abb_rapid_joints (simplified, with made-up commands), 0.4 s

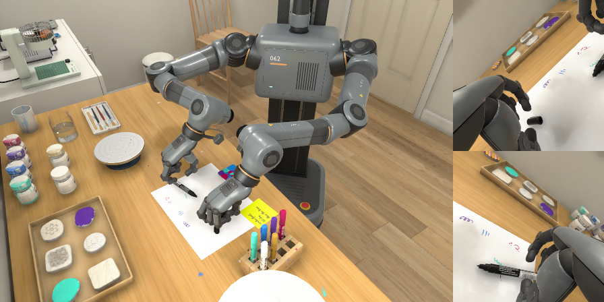R joints 54 67 -51 116 47 -103 103, 594 -273 33, 1 1 -100, 63 -77 0, 15, tips 18 25 108, 26 68 109, 6 44 75, -13 40 67. L joints 74 9 -44 56 54 -63 3, 717 -119 31, 7 -2 -100, -67 74 -6, 15, tips 17 -24 108, 26 -68 109, 6 -44 75, -13 -40 67. Torso joints 416. Camera 1234 49 708, -74 -21 -64, -24 97 -3
T_ROB_R: MoveAbsJ [53.7,66.7,-51.4,115.7,46.5,-102.5,103.3], v10, fine, tool0;
T_ROB_R: g_MoveTo 14.8;
T_ROB_R: Set_thumb [17.5,24.8,107.6];
T_ROB_R: Set_index [25.9,68.0,109.0];
T_ROB_R: Set_middle [5.6,44.1,75.0];
T_ROB_R: Set_ring [-13.1,40.2,66.8];
T_ROB_L: MoveAbsJ [73.9,9.1,-43.9,56.4,53.5,-63.3,2.9], v10, fine, tool0;
T_ROB_L: g_MoveTo 15.1;
T_ROB_L: Set_thumb [17.4,-24.3,107.8];
T_ROB_L: Set_index [25.9,-67.8,109.1];
T_ROB_L: Set_middle [5.6,-44.1,75.3];
T_ROB_L: Set_ring [-13.1,-40.2,66.8];
Set_torso [416.4];

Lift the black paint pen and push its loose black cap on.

T_ROB_R: MoveAbsJ [52.5,67.9,-51.1,116.1,46.2,-101.3,103.0], v30, fine, tool0;
T_ROB_R: g_MoveTo 15.0;
T_ROB_R: Set_thumb [17.4,24.7,107.6];
T_ROB_R: Set_index [25.8,68.5,109.1];
T_ROB_R: Set_middle [5.6,43.7,75.0];
T_ROB_R: Set_ring [-12.9,39.9,66.4];
T_ROB_L: MoveAbsJ [75.5,7.5,-43.8,51.4,55.3,-61.6,-0.5], v50, fine, tool0;
T_ROB_L: g_MoveTo 14.7;
T_ROB_L: Set_thumb [17.4,-24.0,107.7];
T_ROB_L: Set_index [25.8,-67.7,108.7];
T_ROB_L: Set_middle [5.6,-44.1,75.4];
T_ROB_L: Set_ring [-13.1,-40.2,67.2];
